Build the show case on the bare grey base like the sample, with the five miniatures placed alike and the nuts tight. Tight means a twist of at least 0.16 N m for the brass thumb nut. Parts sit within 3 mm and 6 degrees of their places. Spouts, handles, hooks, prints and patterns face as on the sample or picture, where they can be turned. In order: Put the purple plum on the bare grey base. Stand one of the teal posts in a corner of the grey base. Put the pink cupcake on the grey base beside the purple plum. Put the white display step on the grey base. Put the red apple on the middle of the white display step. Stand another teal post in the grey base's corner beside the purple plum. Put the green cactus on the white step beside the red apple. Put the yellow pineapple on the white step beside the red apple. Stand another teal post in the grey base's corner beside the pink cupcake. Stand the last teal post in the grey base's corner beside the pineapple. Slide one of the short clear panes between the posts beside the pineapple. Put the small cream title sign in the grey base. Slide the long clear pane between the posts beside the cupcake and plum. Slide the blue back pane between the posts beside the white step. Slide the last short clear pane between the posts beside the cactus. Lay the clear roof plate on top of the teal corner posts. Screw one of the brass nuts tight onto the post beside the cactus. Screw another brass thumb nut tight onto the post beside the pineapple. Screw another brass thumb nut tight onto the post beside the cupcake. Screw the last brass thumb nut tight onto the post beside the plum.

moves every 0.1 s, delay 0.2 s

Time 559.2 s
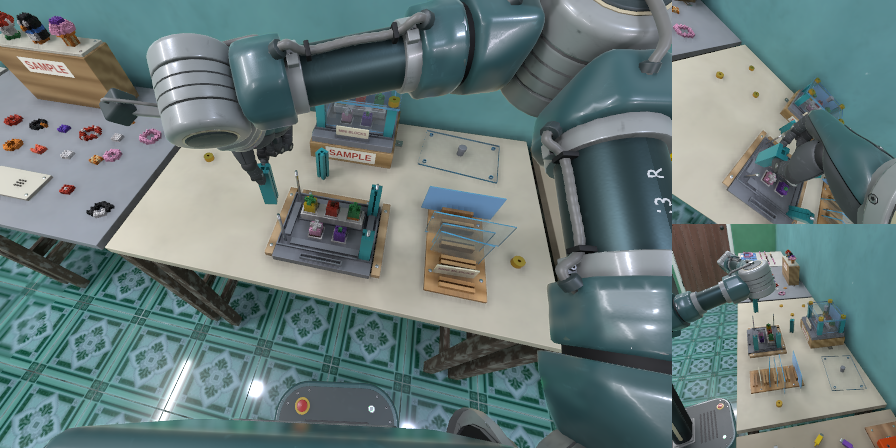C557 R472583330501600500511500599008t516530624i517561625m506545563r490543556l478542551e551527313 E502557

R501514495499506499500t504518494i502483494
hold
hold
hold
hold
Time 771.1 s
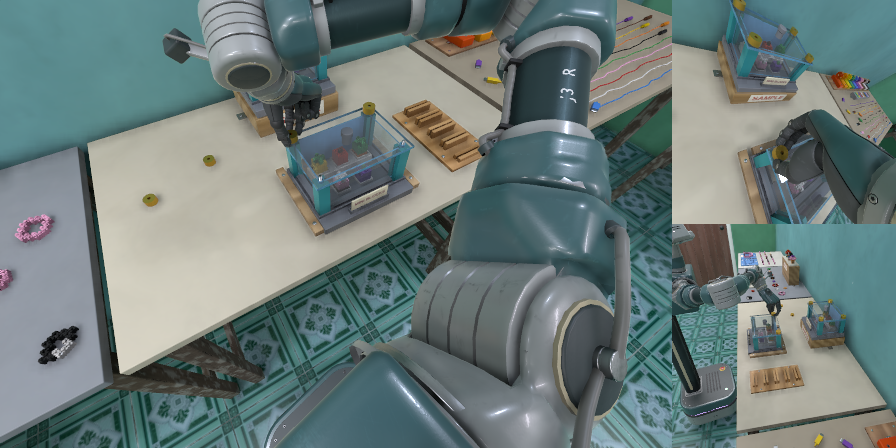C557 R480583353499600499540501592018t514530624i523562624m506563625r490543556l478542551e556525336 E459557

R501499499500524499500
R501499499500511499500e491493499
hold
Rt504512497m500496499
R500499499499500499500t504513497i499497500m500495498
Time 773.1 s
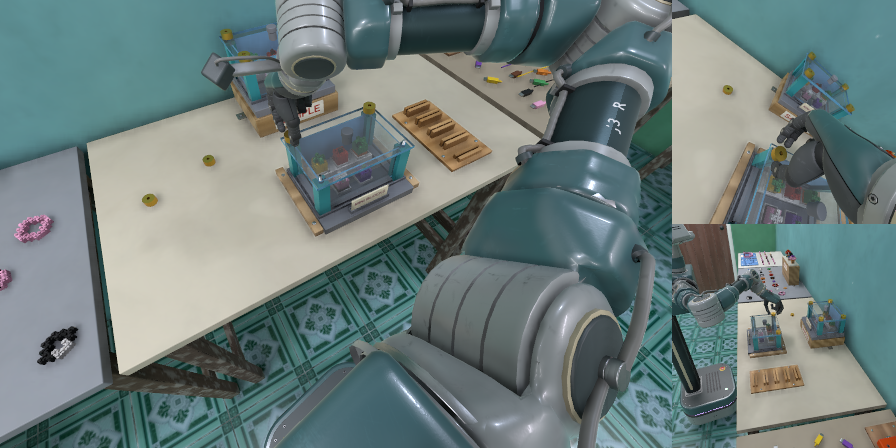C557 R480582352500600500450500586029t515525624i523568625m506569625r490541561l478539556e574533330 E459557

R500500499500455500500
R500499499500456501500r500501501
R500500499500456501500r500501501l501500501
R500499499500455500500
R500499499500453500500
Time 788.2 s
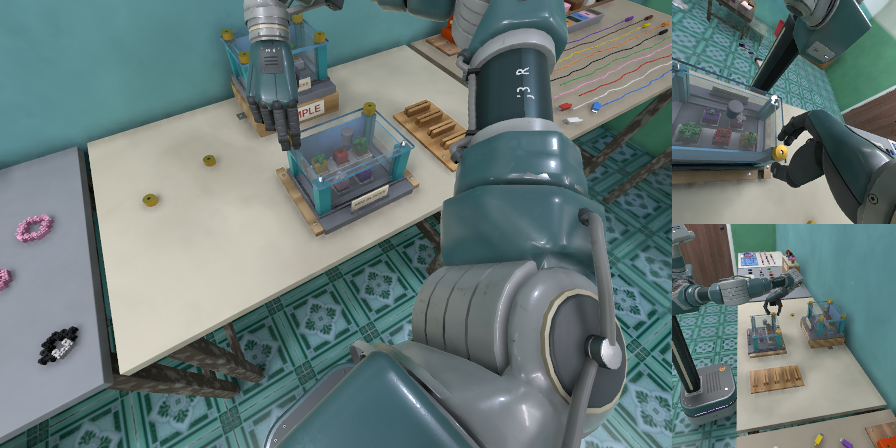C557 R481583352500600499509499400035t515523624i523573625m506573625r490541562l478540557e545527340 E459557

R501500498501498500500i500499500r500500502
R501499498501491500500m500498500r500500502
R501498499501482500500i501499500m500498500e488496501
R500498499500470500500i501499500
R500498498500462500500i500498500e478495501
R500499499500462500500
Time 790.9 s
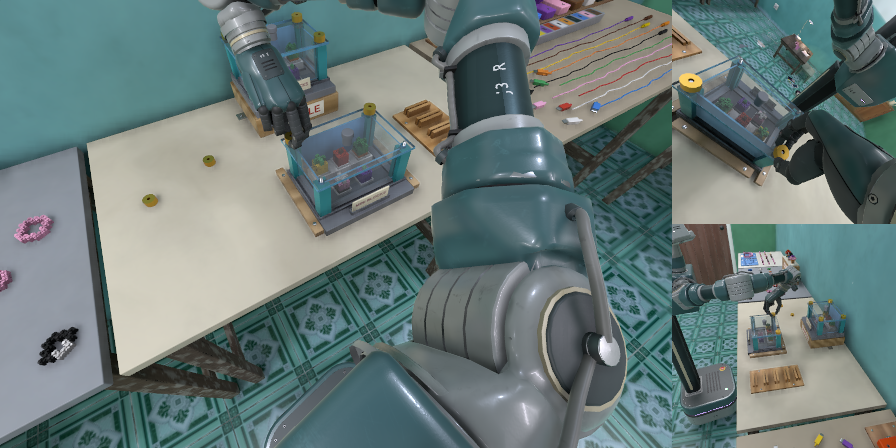C557 R481583352500600500555500417016t514532623i524561624m506564625r490541559l479541553e537525340 E459557

R498500498500514500500
R498500498501513501500t509525490m500485493r500501499e507500499
R498500498501513501500
R498500498500512500500
R498500498500512500500t511525490i497491497
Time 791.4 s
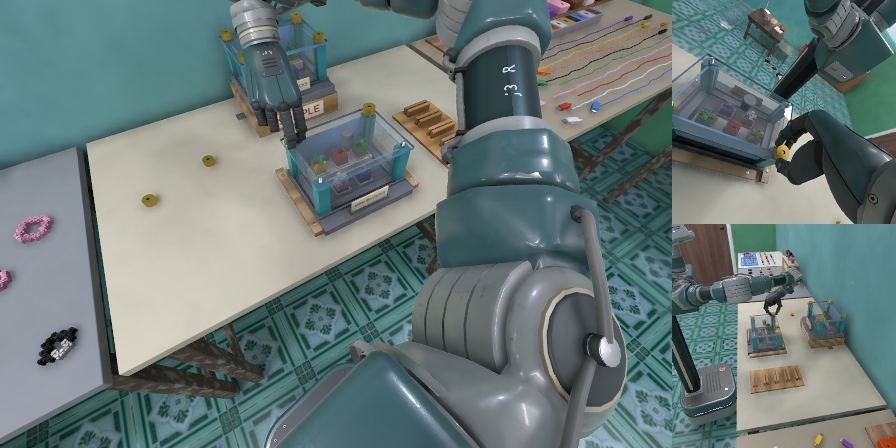C557 R481583352500600500531500405015t511532623i524560624m506565625r490542557l478542551e541526340 E459557

R498500498500511501500
R498500498501510501500
R498500498501506500500t513525490
hold
hold
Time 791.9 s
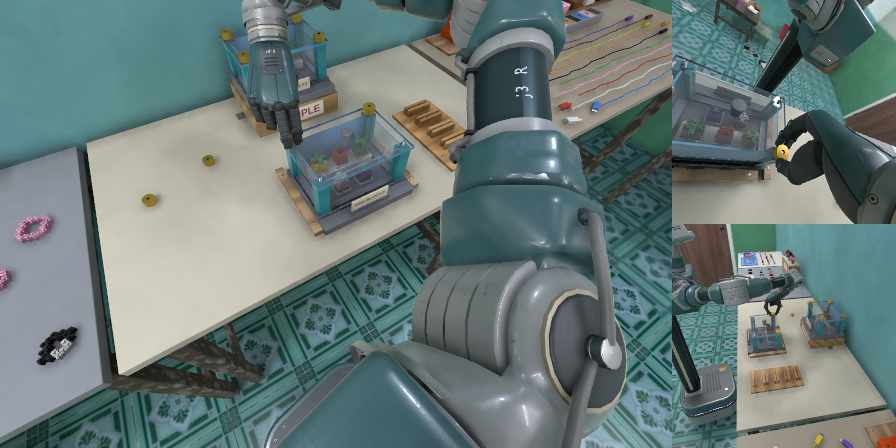C557 R481583352500600500511500401015t510532623i524561624m507565624r490542556l478542551e545527340 E459557

Rt507513496i499495498m499492497
R498500499500501501500t499500500i500499500m500500501
Rt500499500i500501500m500501500
Rt500499500i499502500m500502500
Rt501498500i499502500m500502500
Rt501498500i500502500m500503500
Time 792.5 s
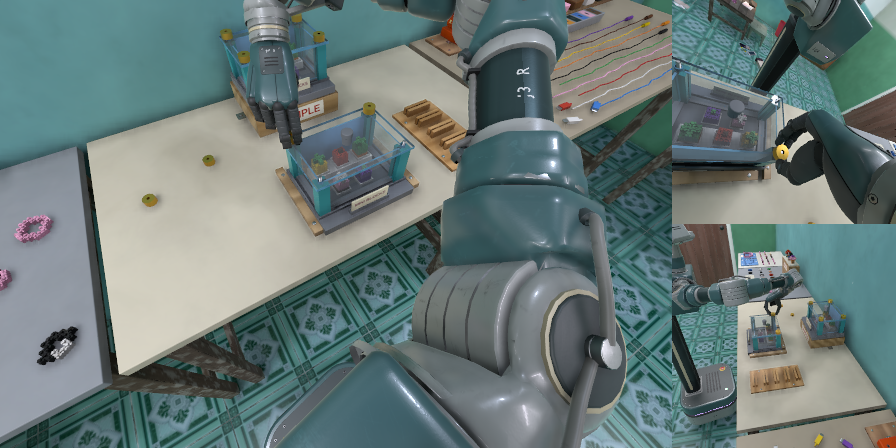C557 R481583352500600500509500400018t510530623i525562625m507566625r490542556l478542551e545527340 E459557

R499500498t502494500i500506500m500505500r500500503l500499501
Rt503495501i499507501m499506501r500499504l501498505
Rt503496501i499508501m499506501r500497504l500499504
Ri499506501r500498505l500499503
Rt502499501i499505501r500499505l500500502
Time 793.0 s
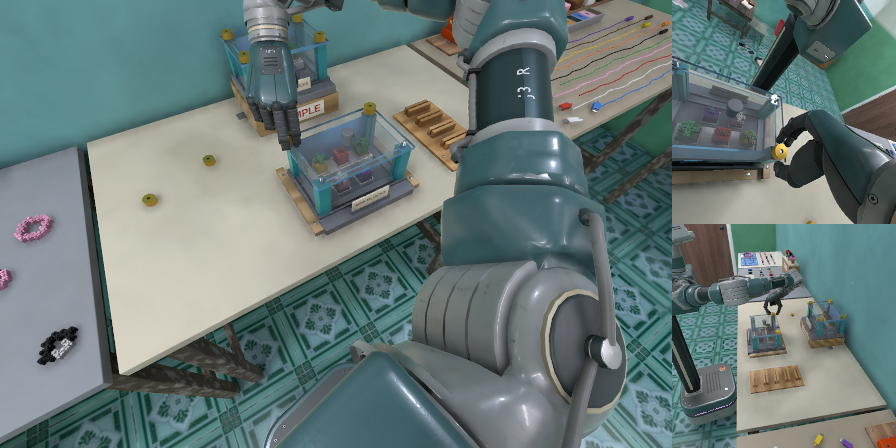C557 R480583352500600500509500400029t512525623i524568624m507571625r490542559l478540553e545527340 E459557

Rt501500500i500504501
Rt501500500i500503501l500500502
Rm500499500r500500502
Rm500498500l500500502
R501500498501496500500i501502500m500496500
R503498498501488500500l501499501e494496500
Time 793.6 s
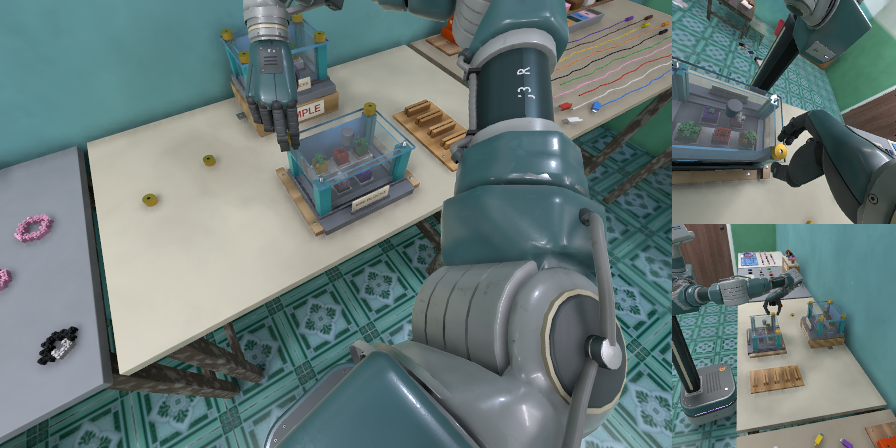C557 R480583352500600500509500400034t515524624i523572626m506574625r490540566l478540558e545527340 E459557

R503498498500477500500i501500500
R501498498500465500500i500498500
R500499498501461500500i500497500e478496502
R500499499501463499500
R500500499500472499500
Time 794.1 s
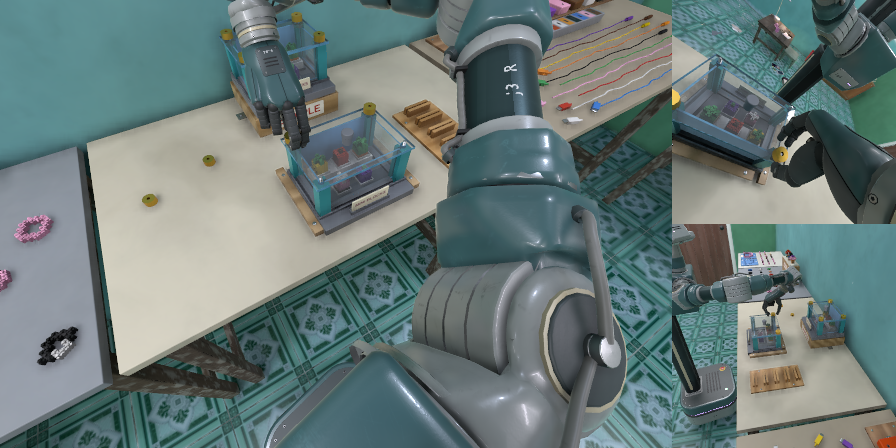C557 R481583352499600500547500412033t515524624i524572626m506570625r490540566l479539559e541526340 E459557

R500502499500482500500i500499500
R500501499500491500500
hold
hold
R500500499501500500500
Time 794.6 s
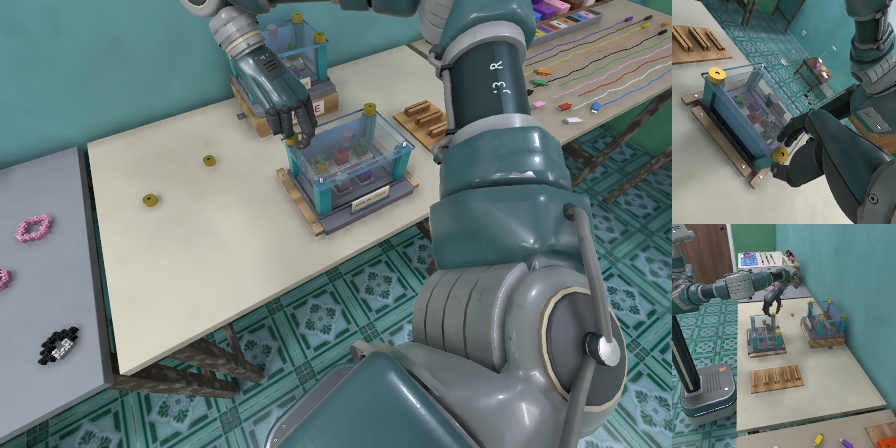C557 R482583352500600499577500436032t515524624i524570626m506570625r490540566l479539559e535525340 E459557

hold
hold
R499500498t500505500i500495500m500494500
Rt500510500m500489500
Ri500494500m500495500
R499501499t500499500i500494500m500495500
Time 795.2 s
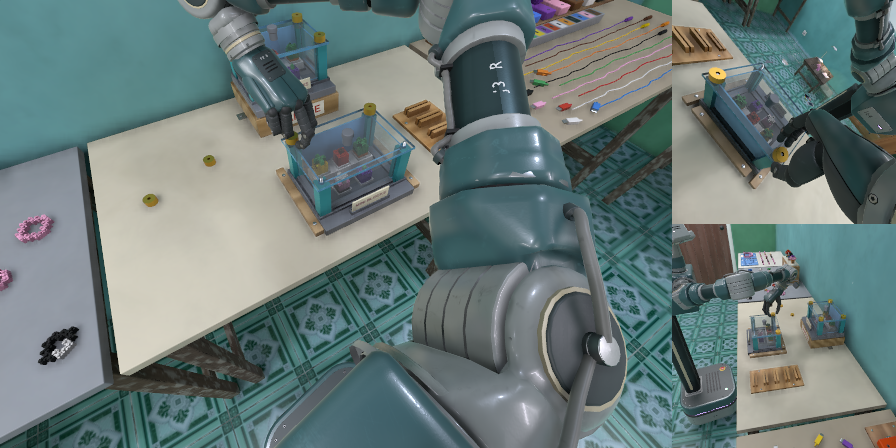C557 R481583352500600500577500436030t515524624i524569626m506569625r490540566l479539559e535525340 E459557

Ri500494500m500500499
R500501498500501500500t501512496i499496498m500493497r500501499e499498499
R499501499500505500500t502524492i498492496m500489495r500500497l500501498
R499500499500508500500t503532488i498488495m499485494l501500497
R500500499500511500500t503529489r500500497l501500497
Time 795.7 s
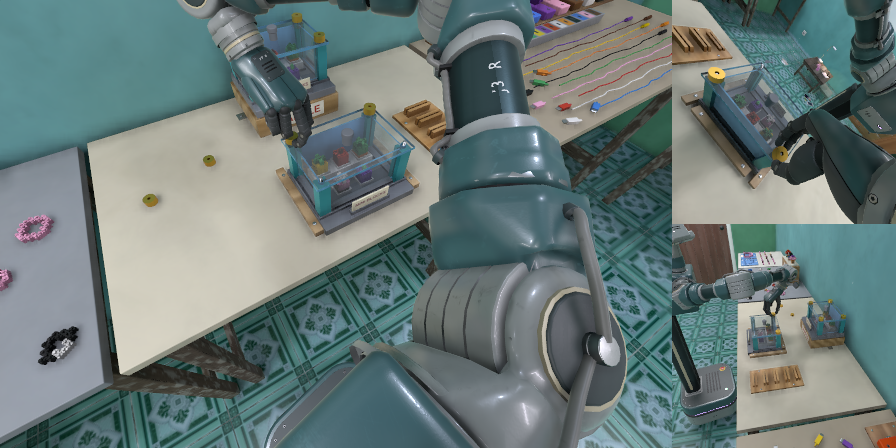C557 R481583352500600500576500435019t515528624i524561625m506563625r490540566l479539559e535524340 E459557

R500500498500513500500r500500497l501501498
R500500498500515500500m500485493r500500497l500500498
R500500498500516501500r500500497l500500498
R499500497501517501500e508500500
R499500498500517500500t508527490i498491497r500500497l500501498
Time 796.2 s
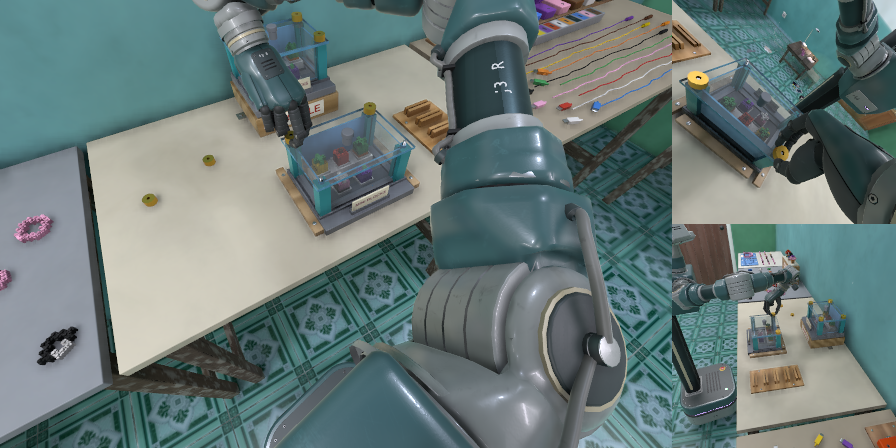C557 R481583352501600500561499421016t512531624i524560624m506563625r491540561l479540555e536525340 E459557

R499500498500516500500
R499500498500514500500t511526491i498493497m498485494r499501498l500501498
R499500497500511500500t512525491m498486494
R498500497501508500500t513524492i498495498m498486495r500501499l500501499
Rt513524492r500501499
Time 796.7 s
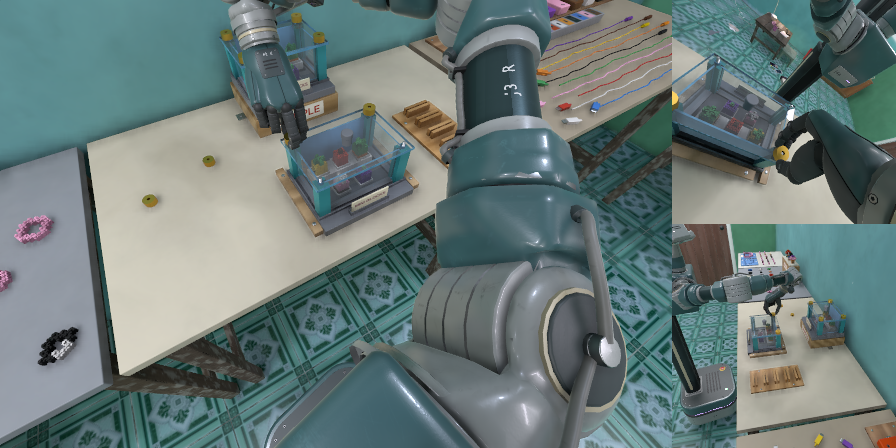C557 R481583352500600500536500407015t509531624i524559624m508564625r490540558l479540552e540526340 E459557

Rm498485494l500501499
R497500498500501500500r500501499
Rr500501499
hold
hold
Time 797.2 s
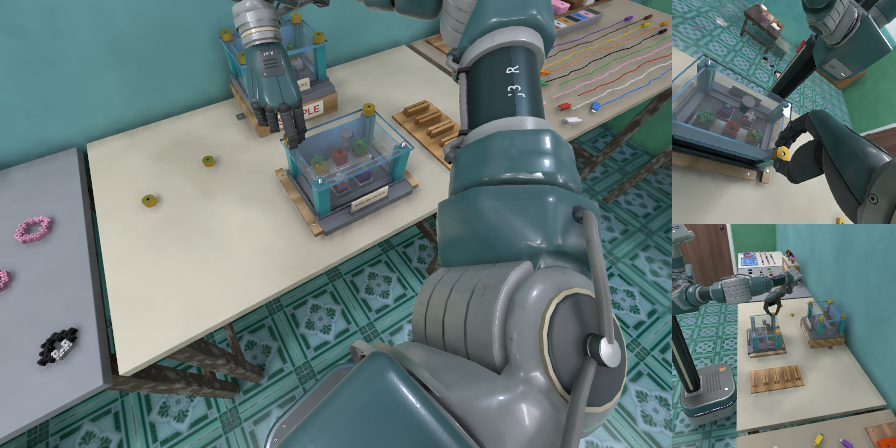C557 R481583352501600500530500405015t513531624i524558624m508564625r490542556l478542551e541527340 E459557

Rt505512497i499498499m498492497
Rt499500500i500499500m500499500
Rt500499500i500501500m500501500
Rt500499500i500502500m500502500
Rt501499500i500503500m500502500
Rt501498500i500503500m500503500
Rt501493499i499507500m500506500r500500503l500499503
R500500498t501494500i499508501m499507501r500499503
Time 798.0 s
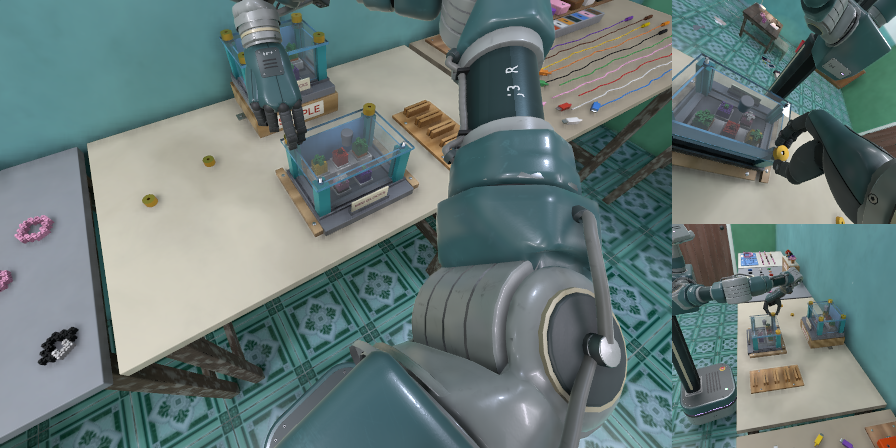C557 R481583352501600500529500404020t513528624i524562624m508566625r490542556l478542551e541527340 E459557

Rt501497500i499508501r500498507l501498506
Ri500504501m498504501l500499504
Rt501501500r500500504l500500503
Rr500500502l500500502
Rr500500502
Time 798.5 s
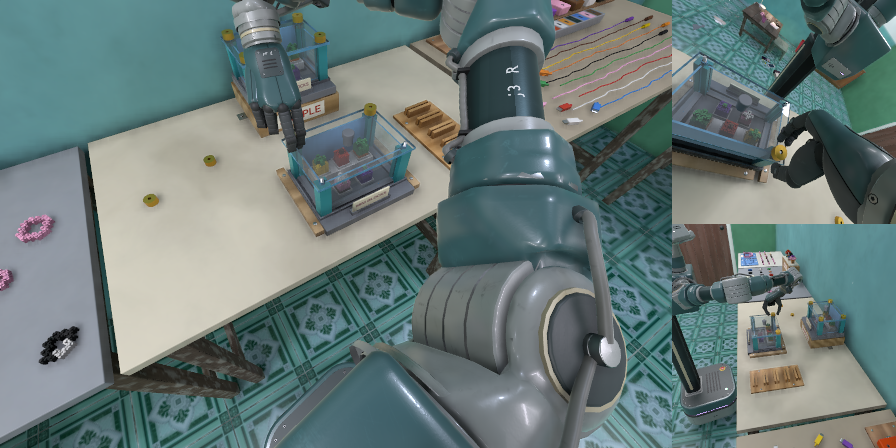C557 R481583352500600500529500404034t514523624i523571625m507572625r490540563l478540556e542527340 E459557

Rr500500502
Rm500499500l500500501
R501497499
R501491499i501500500
R500482499m501498500l501499501e499492497
R500473498i500499500m501498500e498488496
R499472498e499489496
